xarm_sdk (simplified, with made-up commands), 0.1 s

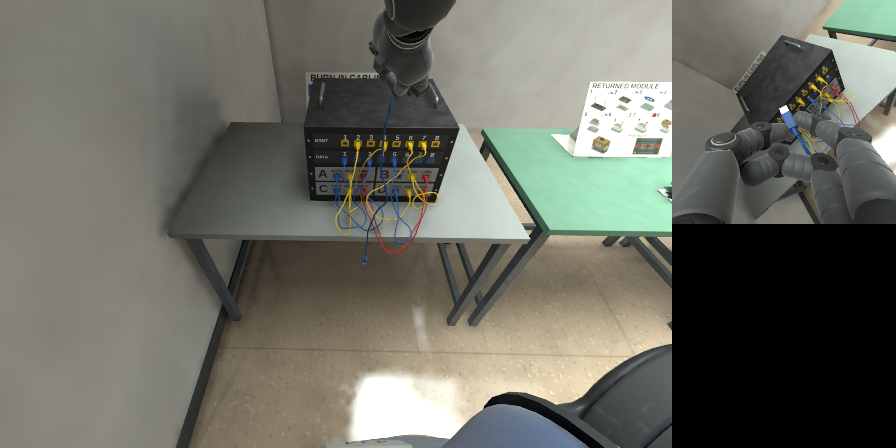R 684 -272 1362, 75 -26 -61, -66 -45 -60, 0, tips 0 -5 169, 15 21 178, -15 -25 119. Base. Head -14 46. Camera 132 -24 1571, 67 -16 -72, -24 -97 0
arm.set_servo_cartesian([683.8, -272.0, 1362.0, -135.5, -30.6, -81.9])
arm.set_gripper_position(0)
arm.move_thumb(0.0, -4.8, 168.8)
arm.move_index(15.2, 21.1, 177.9)
arm.move_middle(-15.2, -25.1, 118.8)
base.move(0.0, 0.0, 0.0)
head.move(-13.7, 46.2)

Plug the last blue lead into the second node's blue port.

arm.set_servo_cartesian([684.5, -289.1, 1314.7, -137.9, -29.5, -79.7])
arm.move_thumb(0.0, 10.4, 158.9)
arm.move_index(15.2, -1.2, 169.6)
arm.move_middle(-15.2, -25.2, 118.7)
head.move(-13.6, 46.2)
